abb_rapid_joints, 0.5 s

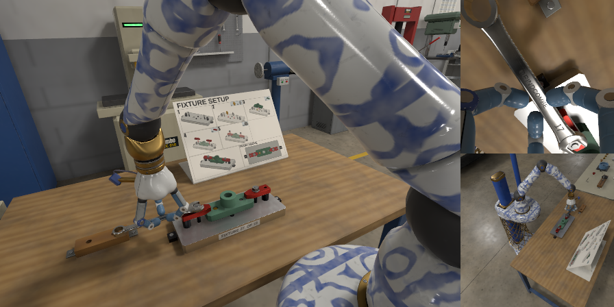R joints -49 39 -22 99 13 42 85, 484 254 71, 8 -4 -100, 46 -88 7, 20, tips 0 -19 132, 17 9 133, -15 6 131. Torso joints 581. Base. Camera -12 304 449, 82 -39 -41, -44 -90 -4
MoveAbsJ [-49.2,38.7,-21.7,99.3,13.4,41.9,84.9], vmax, fine, tool0;
g_MoveTo 20.2;
Set_thumb [0.0,-18.7,132.3];
Set_index [17.4,8.9,133.4];
Set_middle [-14.8,6.3,131.4];
Set_torso [580.9];
Set_base [0.0,0.0,0.0];

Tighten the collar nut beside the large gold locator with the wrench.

MoveAbsJ [-49.9,41.4,-24.4,95.1,15.2,45.0,92.8], vmax, fine, tool0;
g_MoveTo 5.4;
Set_thumb [0.0,-16.9,131.4];
Set_index [6.4,3.2,125.4];
Set_middle [-9.8,9.8,129.9];
Set_base [0.0,-0.1,0.0];
